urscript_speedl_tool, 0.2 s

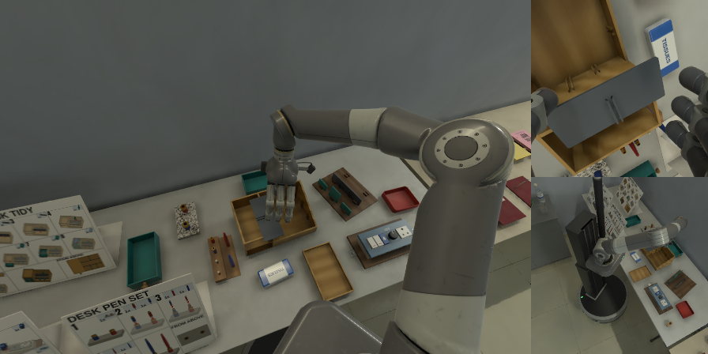R 43 680 401, -6 93 -37, -3 -37 -93, 112, tips 0 -73 176, 30 64 178, 0 62 178, -30 62 178. Base. Head 38 53. Camera 876, 0 80 60, 100 0 0

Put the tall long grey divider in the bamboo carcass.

speedl(in_tool([0.025, -0.016, -0.001, -0.44, -0.28, 0.63]), a=5)
rq_move(97)
set_thumb([0.000, 0.023, -0.004])
set_index([0.000, -0.037, 0.000])
set_middle([0.000, -0.037, 0.000])
set_ring([0.000, -0.041, 0.001])
set_base([0.000, 0.000, 0.00])
set_head([0.00, 0.00])
